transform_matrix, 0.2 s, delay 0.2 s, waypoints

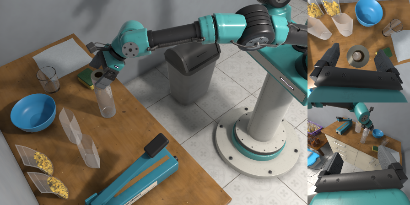R 470 -244 1184, 81 51 -29, 59 -73 34, 94. L 902 -88 1019, 72 -10 -69, -15 -99 0, 94. Camera 1028 661 1761, -25 -57 -78, -89 45 -4
right matrix: 0.042 0.586 0.809 0.470 0.450 -0.734 0.508 -0.244 0.892 0.343 -0.294 1.184; gripper: 0.094
left matrix: 0.681 -0.149 0.717 0.902 -0.106 -0.989 -0.104 -0.088 0.725 -0.005 -0.689 1.019; gripper: 0.094

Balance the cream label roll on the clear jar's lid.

left matrix: 0.680 -0.144 0.719 0.854 -0.102 -0.990 -0.102 -0.081 0.726 -0.004 -0.688 1.067
